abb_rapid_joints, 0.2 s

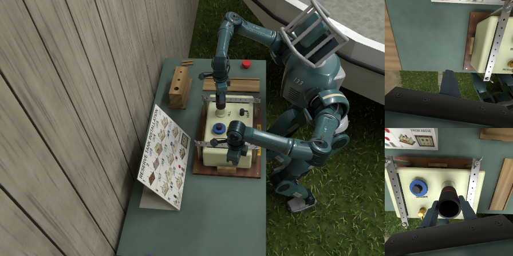R joints 117 23 -101 93 -65 89 72, 444 -62 267, 0 0 -100, -9 -100 0, 47. L joints 120 53 -106 84 -73 100 0, 491 331 291, -1 0 -100, -51 -86 0, 0. Torso joints 307. Base. Camera 761 1151 1593, -8 -62 -78, -97 22 -8
T_ROB_R: MoveAbsJ [117.2,23.0,-101.1,93.1,-65.2,89.0,72.4], vmax, fine, tool0;
T_ROB_R: g_MoveTo 46.5;
T_ROB_L: MoveAbsJ [120.4,52.6,-106.1,84.1,-72.6,100.4,-0.4], vmax, fine, tool0;
T_ROB_L: g_MoveTo 0.0;
Set_torso [307.2];
Set_base [0.0,0.0,0.0];

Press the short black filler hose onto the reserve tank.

T_ROB_R: MoveAbsJ [116.2,23.1,-101.7,93.7,-66.2,87.8,72.6], vmax, fine, tool0;
T_ROB_R: g_MoveTo 36.6;
T_ROB_L: g_MoveTo 0.1;
Set_base [-0.1,0.0,0.0];
